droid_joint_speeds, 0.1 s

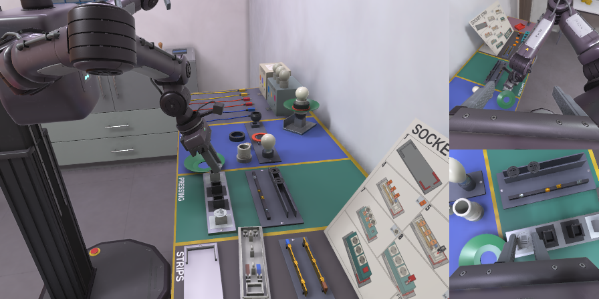R joints 112 46 -125 126 -64 -24 -5, 459 -196 879, 42 -8 -91, -17 -99 1, 29. L joints 109 43 -47 127 -72 29 -57, 319 -27 1271, 17 -75 -64, -97 -22 0, 110. Torso joints 687. Base. Camera 396 -962 1347, 10 87 -48, 99 -14 -5

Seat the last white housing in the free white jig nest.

[0.01, 0.21, -0.07, 0.15, 0.23, -0.09, -0.62, 0.77, 0.00, -0.01, -0.01, 0.00, 0.00, -0.01, 0.00, 0.00, 0.000, 0.000, 0.000, 0.00]
